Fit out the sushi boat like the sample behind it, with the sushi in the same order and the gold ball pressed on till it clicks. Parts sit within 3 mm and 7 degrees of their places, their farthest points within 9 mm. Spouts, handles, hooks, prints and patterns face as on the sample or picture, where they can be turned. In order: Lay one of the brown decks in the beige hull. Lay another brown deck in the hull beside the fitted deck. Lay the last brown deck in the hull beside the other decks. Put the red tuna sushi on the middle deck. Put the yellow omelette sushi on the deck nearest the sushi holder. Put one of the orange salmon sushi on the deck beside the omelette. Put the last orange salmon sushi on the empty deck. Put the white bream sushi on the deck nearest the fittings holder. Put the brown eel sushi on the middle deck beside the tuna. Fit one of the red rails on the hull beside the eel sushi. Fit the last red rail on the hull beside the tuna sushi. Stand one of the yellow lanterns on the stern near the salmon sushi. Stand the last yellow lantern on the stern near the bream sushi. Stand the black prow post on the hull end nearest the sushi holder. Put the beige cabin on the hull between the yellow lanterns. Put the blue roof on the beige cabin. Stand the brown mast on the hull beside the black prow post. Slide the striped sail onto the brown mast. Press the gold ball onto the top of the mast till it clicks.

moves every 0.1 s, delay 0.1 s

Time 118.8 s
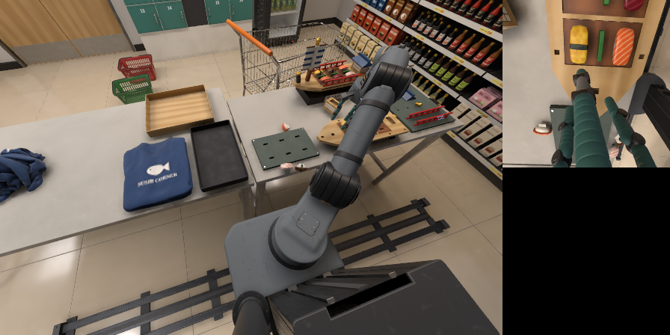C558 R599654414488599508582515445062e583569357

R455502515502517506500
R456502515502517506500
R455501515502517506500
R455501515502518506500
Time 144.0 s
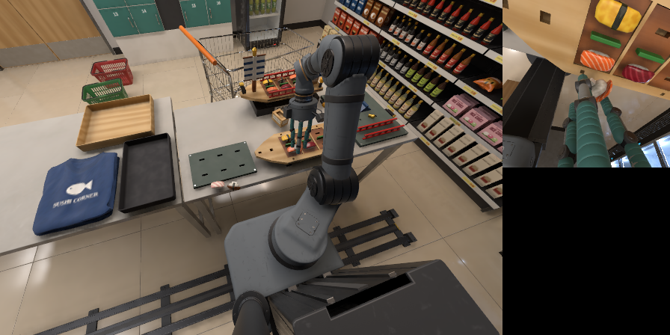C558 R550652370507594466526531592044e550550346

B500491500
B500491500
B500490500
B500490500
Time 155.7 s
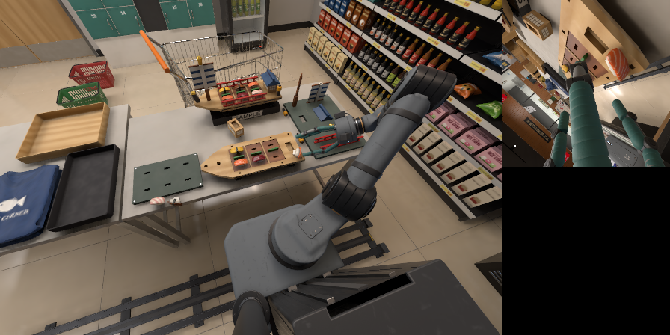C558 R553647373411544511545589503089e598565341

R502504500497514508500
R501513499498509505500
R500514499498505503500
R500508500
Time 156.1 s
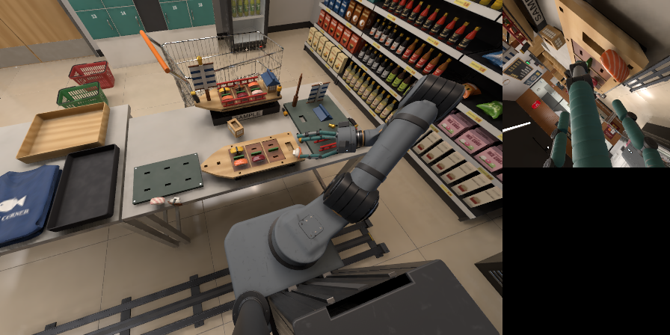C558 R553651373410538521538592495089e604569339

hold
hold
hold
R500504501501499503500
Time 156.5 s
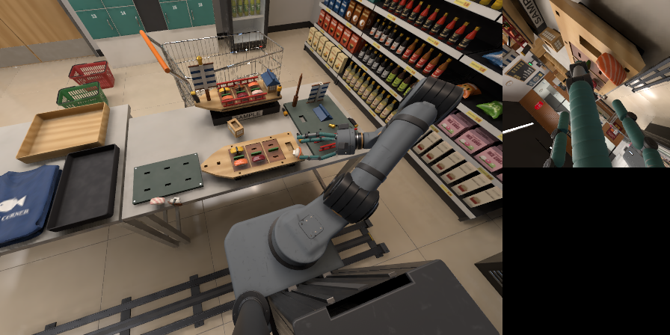C558 R553652373410538521537593495089e604570340

R500510501502499506500
R501515502502499507500
R500518501501499506500
R500517500501499504500
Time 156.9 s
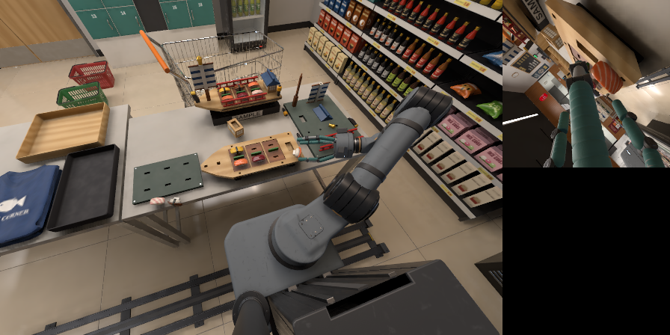C558 R553658373406528520528596497089e609581344

R500514500
hold
R500502500
hold
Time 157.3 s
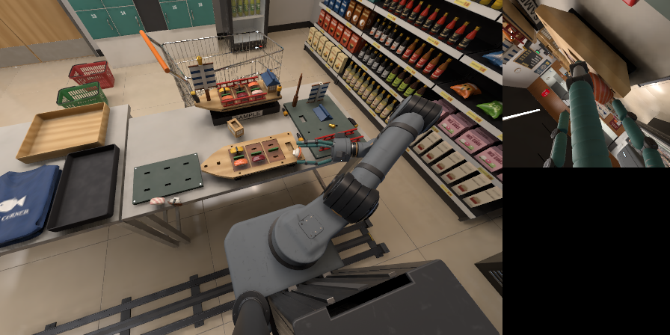C558 R553661373406527520528596498089e610586345

R500500500500500500477
hold
hold
hold
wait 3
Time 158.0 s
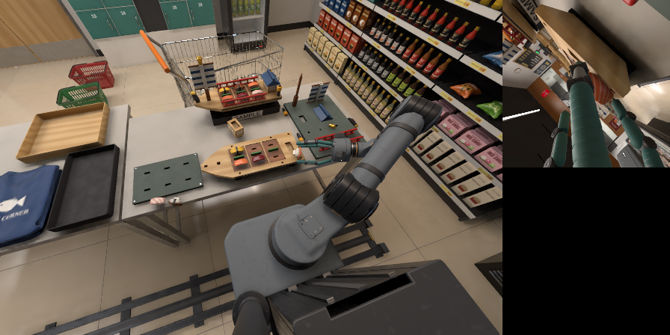C558 R553661373406527520527596498080e610585345

hold
hold
hold
hold
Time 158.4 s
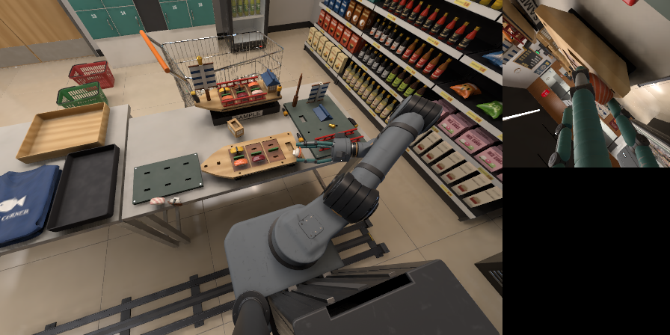C558 R553661373406527520528596498071e610585345

R500500500500500500506
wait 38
R500499500
R500493500
R500487500
R500485500
R500487500500500500500
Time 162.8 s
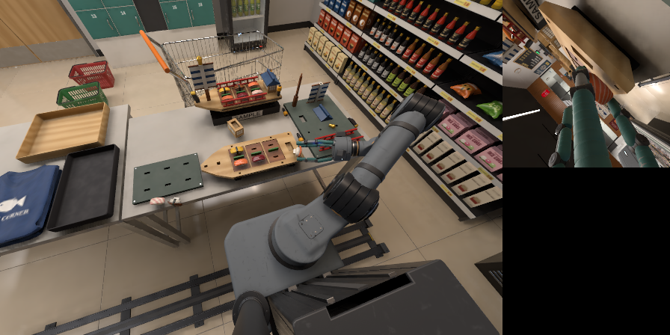C558 R553657373406528520528596498071e609581344

R500493500
hold
hold
R500494514
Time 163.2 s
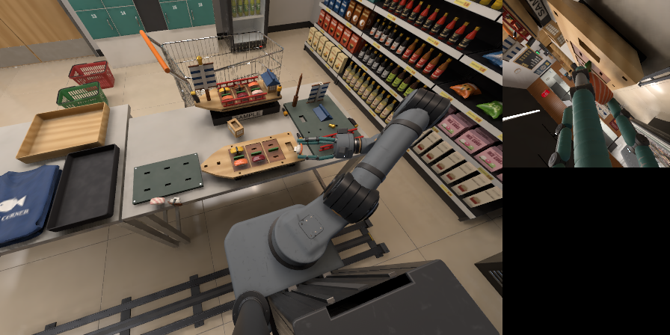C558 R553655373406528520528596498071e609580343

R497488526498501498500
R486487524494504494500
R476486515492509491500
R471487503490510489500
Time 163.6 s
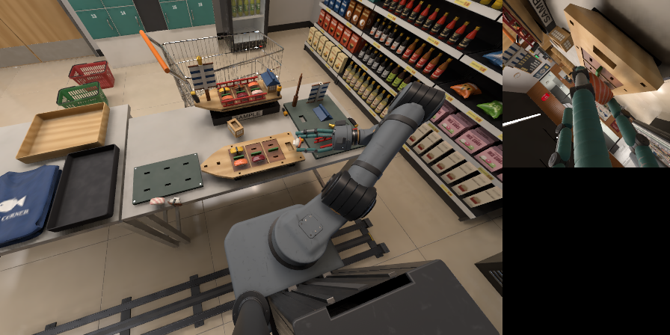C558 R548649382410537524535593489071e599569345

R471490495489510489500
R471492493489509489500
R471492492489509489500e456463477
R471492491489509489500
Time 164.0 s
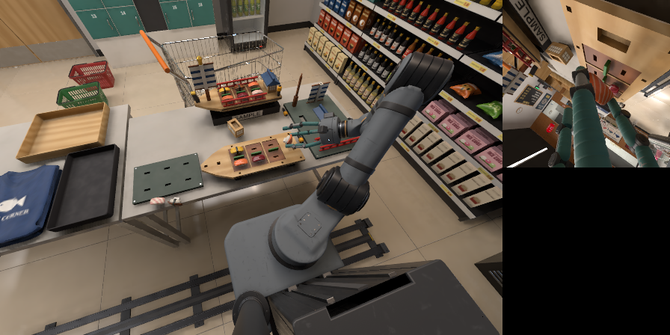C558 R535646380422556529547582467071e580551337

R472491490489509489500
R472492493489509489500
R474494495489509489500
R479497497488509489500
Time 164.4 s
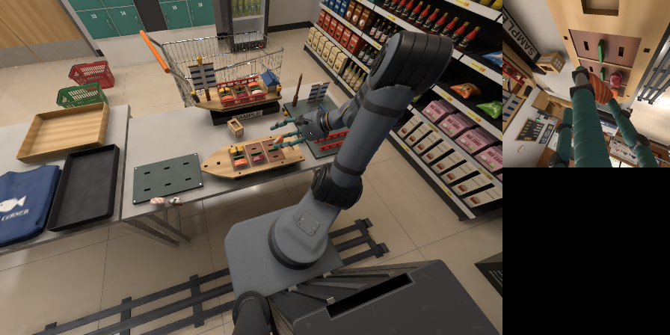C558 R523642376438573528554566447071e559540324

R485499499488510489500
R489502503489510489500
R492505506489510489500
R495507507489510489500
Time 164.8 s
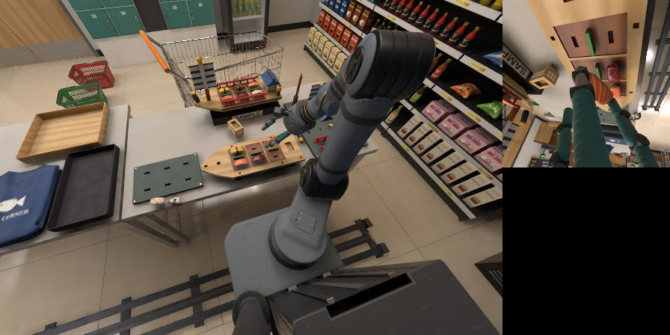C558 R518643377453585523555548432071e547538320

R497508508489511488500
R500509510489511488500
R502510511490511488500
R504512511489510488500
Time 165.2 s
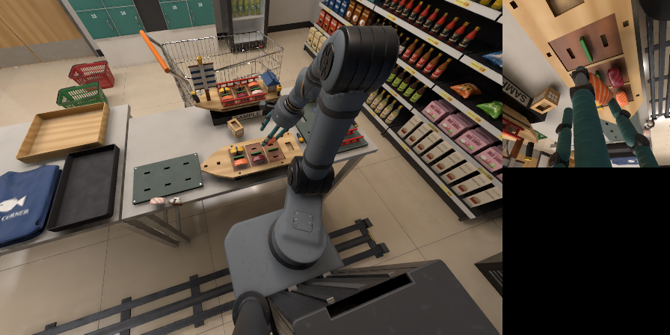C558 R517647381472595513550526417071e537539328

R504512511489510488500
R504513511489510488500
R504513511489510488500
R505516513489510489500
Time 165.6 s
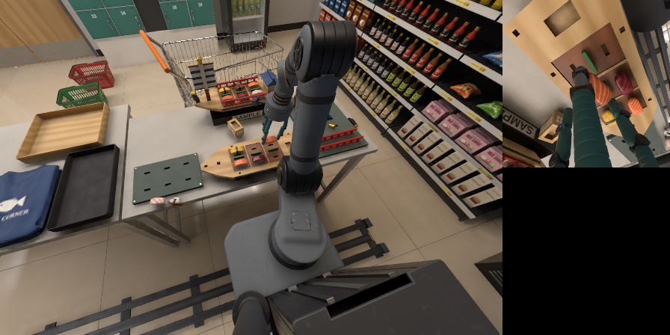C558 R519653386493600497538500407071e528543342

R505519516490510490500
R505520517493507494500
R504519515496503498500
R503511508498501500500
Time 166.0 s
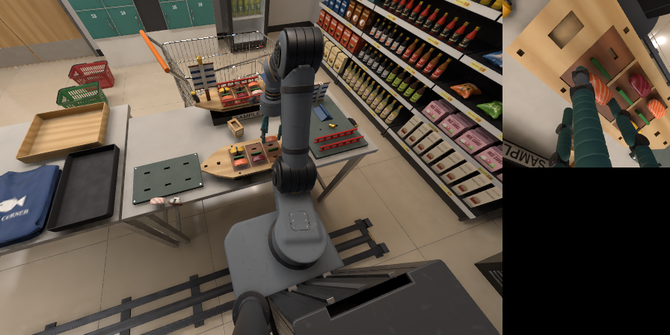C558 R521660392501599485527485405071e525553358

R501503502
R500500500
hold
hold
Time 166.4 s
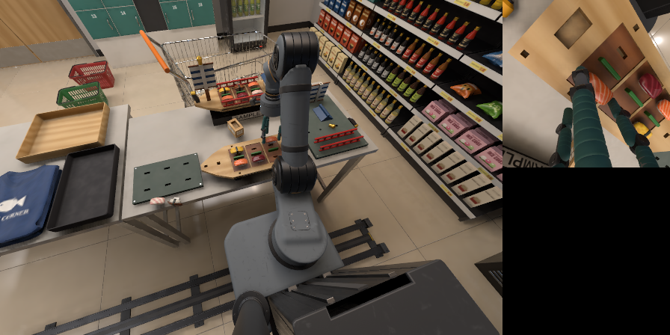C558 R521662394501599484527484405071e525554359

R500501499501500499500
R499502498502499499500
R499503499503499499500
R500504499502500499500
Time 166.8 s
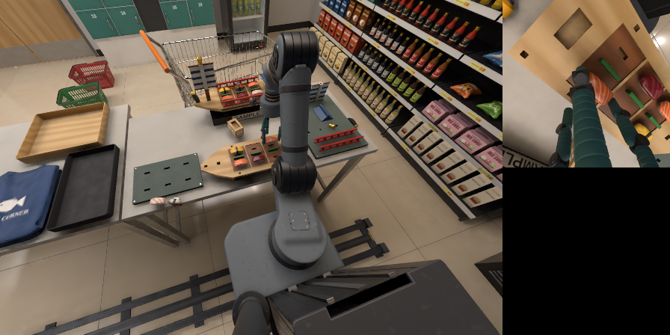C558 R521663394503599487527487405071e524553358

R500505499501500499500
R500505500
R500505500
R500505500
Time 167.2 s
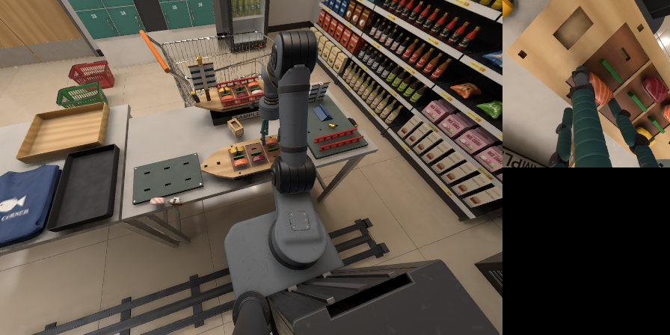C558 R521665393504599488527487405071e523553359

R500504500
R500504500
R500504500
R500500500
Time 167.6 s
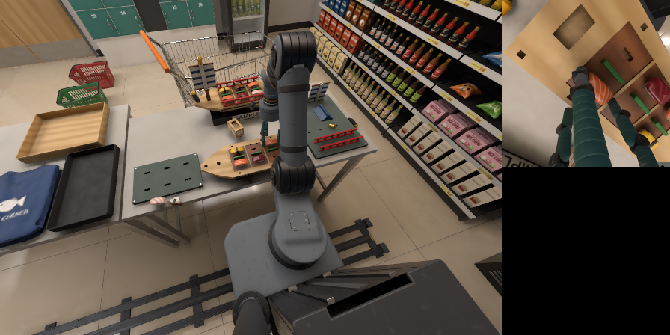C558 R521666394503599488527487405071e523554360

hold
hold
hold
hold
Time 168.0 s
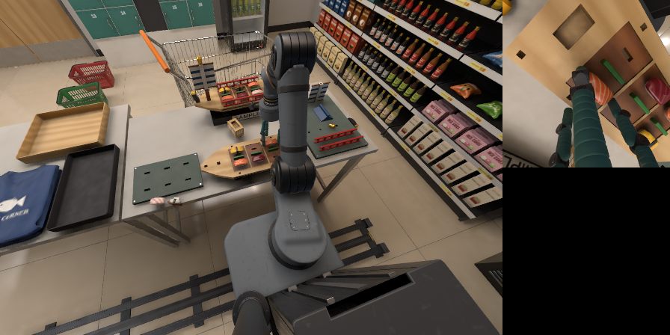C558 R521666393504599488527487405071e523554359

hold
R500500500500500500511
hold
hold
hold
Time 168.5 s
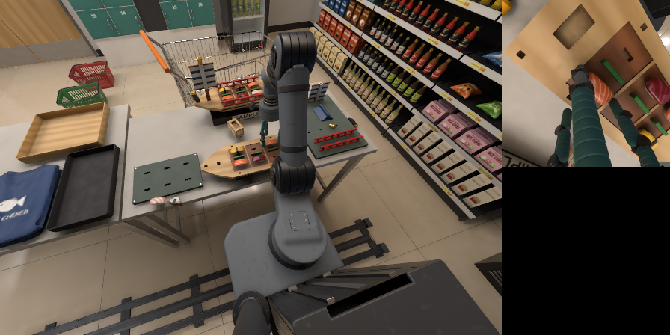C558 R521666393504599488527487405082e523554359

hold
R500493501
R500483502
R498475501
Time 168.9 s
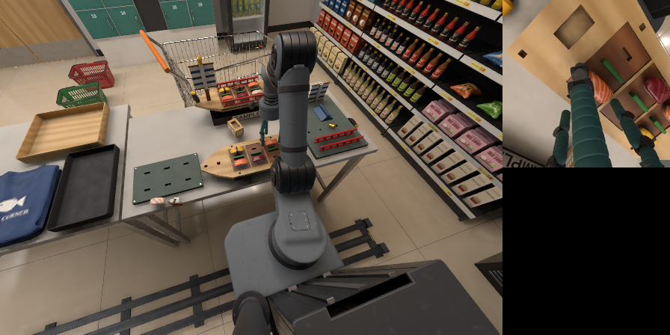C558 R521663394503599488527487405082e523553357

R495473498500499500478
R482478491500496501500
R466487481500493501500
R456492474501491500500
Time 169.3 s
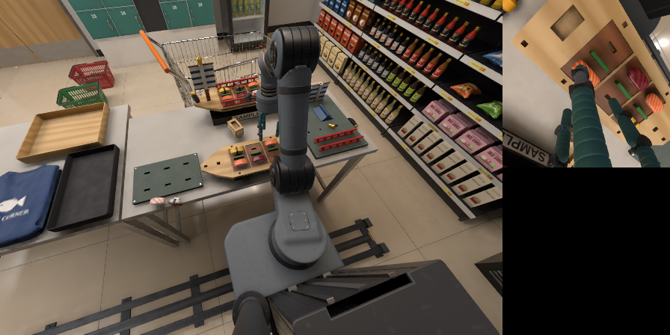C558 R513653390503599489533488406068e519548350

R453494472501490501500
R454494472501490501500
R456494473500491501500
R455494473500490501500
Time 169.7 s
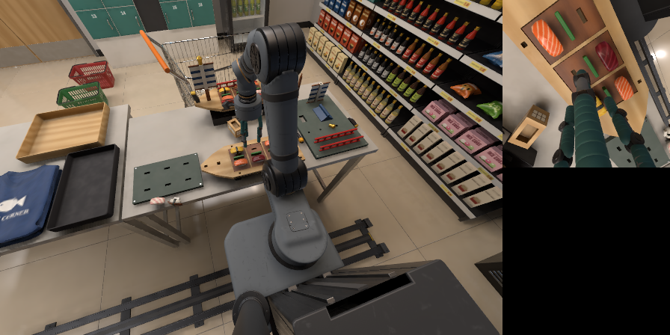C558 R490650376504600491548491413060e509544340

R454495472500490502500
R454496472501491502500
R455498472501491501500
R454501473500490501500
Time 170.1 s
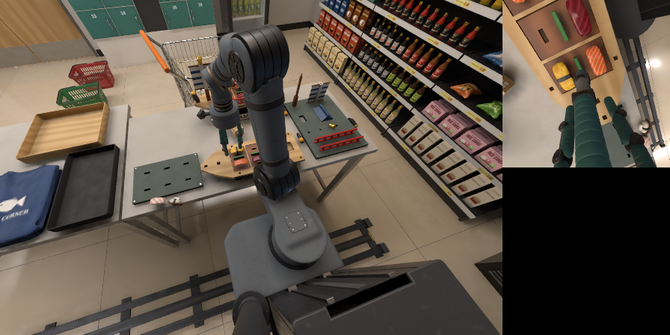C558 R473649365503600494559493420060e499542331

R454503473500490502500
R454504473501490502500
R455506472501491502500
R455508472501491502500
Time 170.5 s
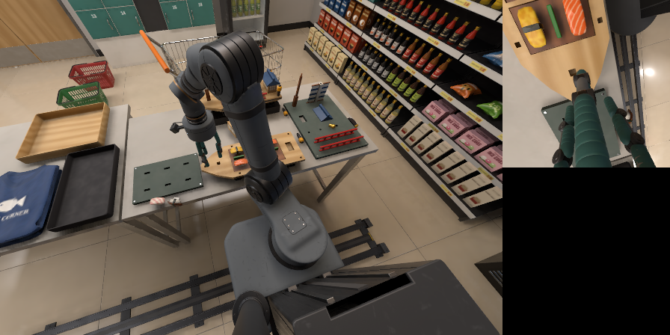C558 R450651351502600495572495431060e487543326

R455508473501490501500
R455509473501490501500
R455509473501491502500
R455510473501491502500
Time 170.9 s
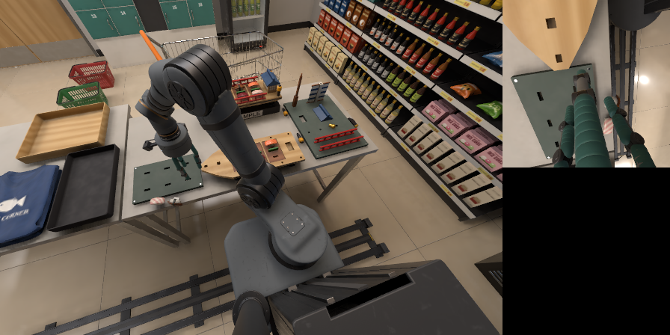C558 R430655339502600497581497442060e473547321

R456511473501490502500
R457512474501490502500
R459513475501491502500
R462514477500492502500
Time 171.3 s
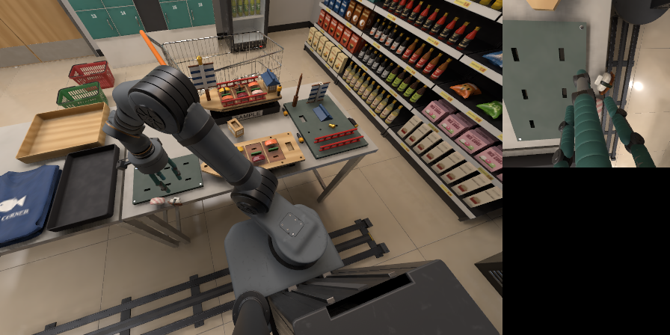C558 R414660329501600499588499453060e459553315

R467514480500493502500
R473513484501495502500
R478510487501496501500
R485506491500497501500
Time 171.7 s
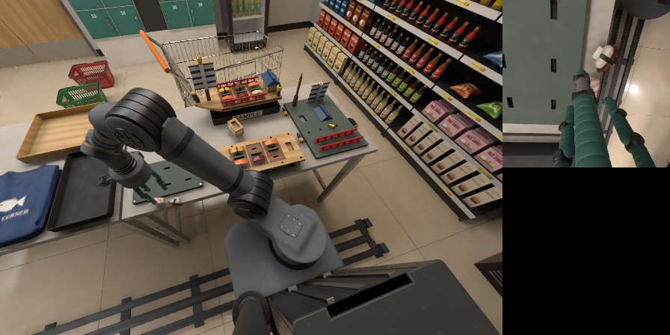C558 R401666321500600500592500461060e449559310

R494503497
hold
hold
R500501500
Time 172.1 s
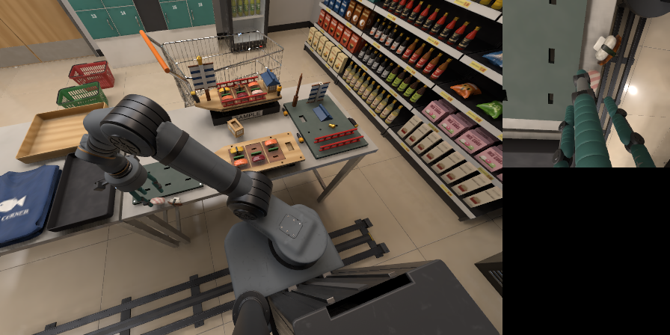C558 R400666321499600499592501462060e448560310

R501507500
R503513501500501500500
R503517501500502500500
R502517501
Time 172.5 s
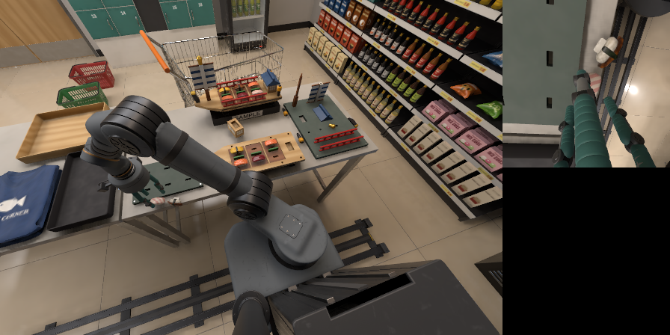C558 R401672321499600499592500460060e446562310

R501514500
R501511500
R500506500
R500502500
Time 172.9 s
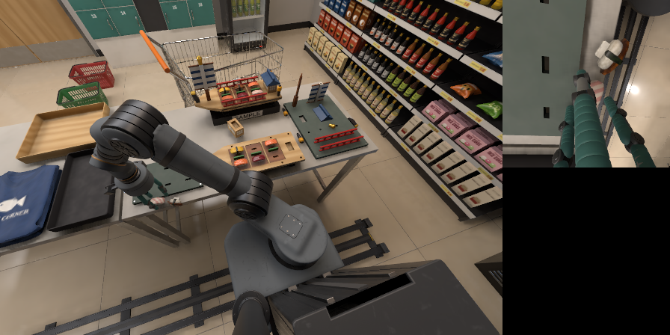C558 R401676321499600499592501460060e445564311

hold
R500500500500500500474
R500500500
hold
hold
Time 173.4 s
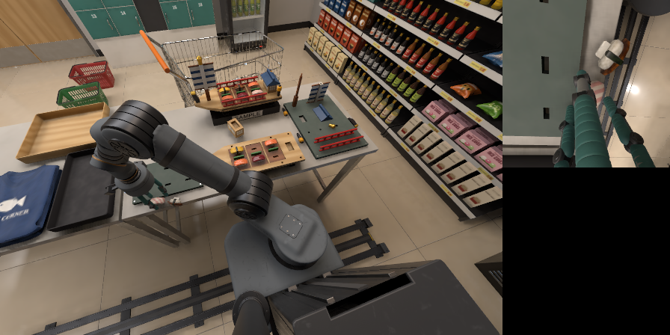C558 R401676321499600499592501460052e445564311

hold
hold
hold
hold
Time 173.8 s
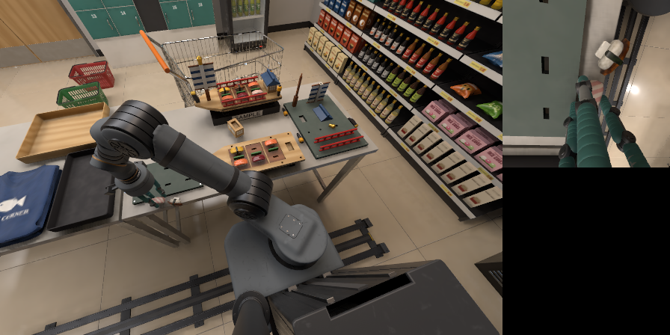C558 R401676321499600499592501460039e445564311

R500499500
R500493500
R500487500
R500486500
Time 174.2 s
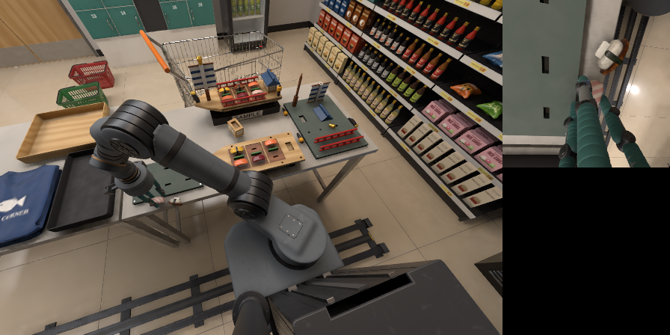C558 R401673321499600499592501460039e446562311

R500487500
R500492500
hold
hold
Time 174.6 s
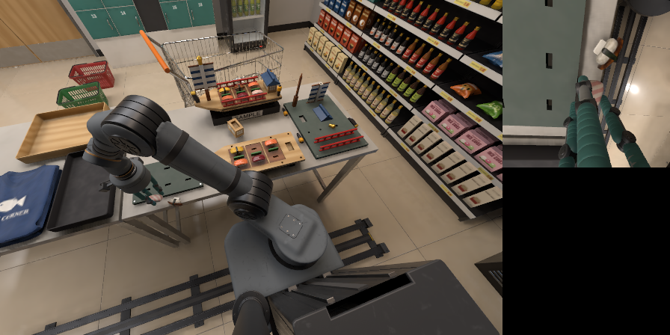C558 R401670321499600499592501460041e447561310

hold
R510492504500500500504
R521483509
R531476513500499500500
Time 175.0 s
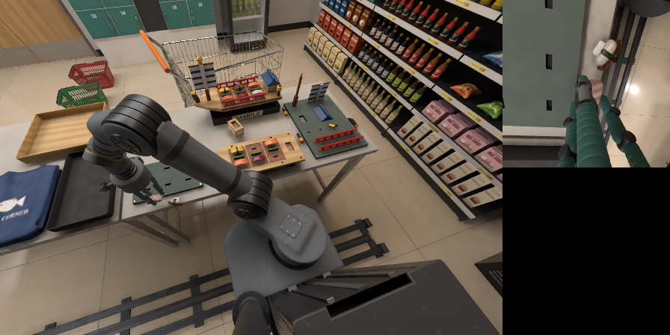C558 R406666323499600500592501460040e452557311

R538473515500498499504
R541474516
R543476517500499499500
R544478518500498499500
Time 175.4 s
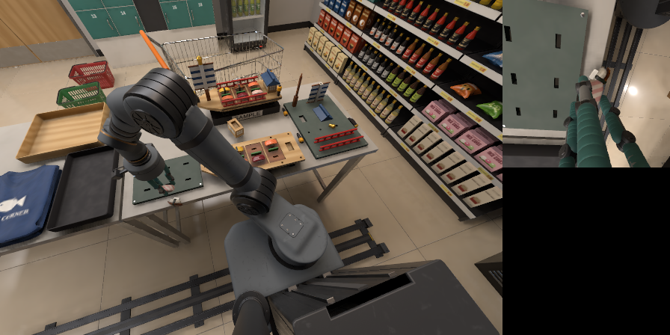C558 R423655330498600500593502462039e469547314

R545480518
R546483519499498498500
R547485519
R547485519500498499500
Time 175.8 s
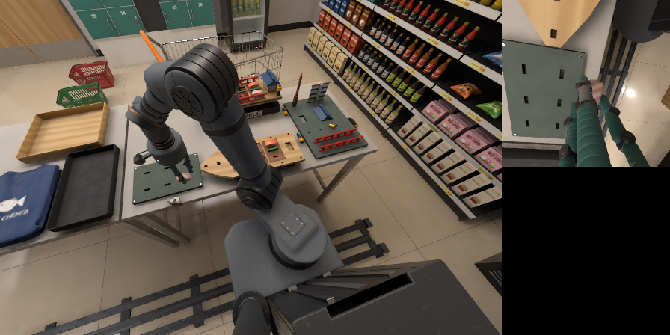C558 R440648337498600499594501465039e487541316

R547485520500498499500e541493504
R548487520500498498500
R548490520
R547493520500499499500
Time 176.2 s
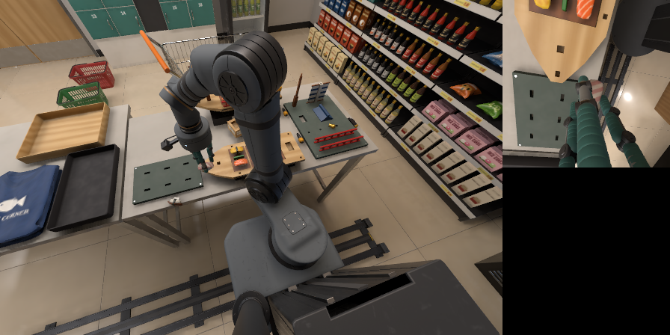C558 R463642346499600500595501468039e505538316

R548497519500498499500
R549501520500498499500
R548504520500498499500
R547509520
